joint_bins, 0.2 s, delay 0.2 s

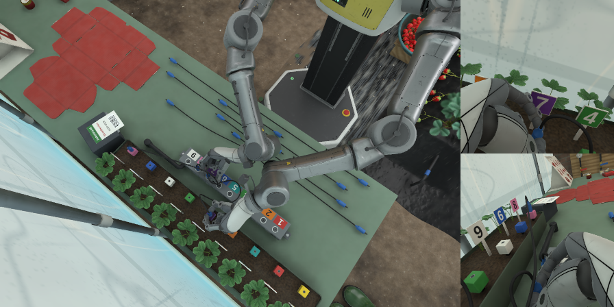R joints 82 10 -92 47 -144 86 -7, 813 -43 873, 77 0 -64, 1 -100 1, 0, tips 18 41 122, 19 64 123, 7 49 68, -11 47 60. L joints 66 28 -72 57 39 -23 108, 903 44 916, 25 -73 -64, -93 -35 3, 0, tips 18 -41 121, 25 -64 123, 7 -49 67, -11 -47 59. Torso joints 720. Base. Camera 932 191 1817, -23 -23 -95, -63 78 -3

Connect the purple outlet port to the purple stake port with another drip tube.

128 129 128 131 128 129 129 28 128 121 129 127 134 130 127 129 130 128 128 130 128 128 128 129 127 128 128 0 128 128 128 128 128 128 128 128 128 128 128 128 128 128 128 128
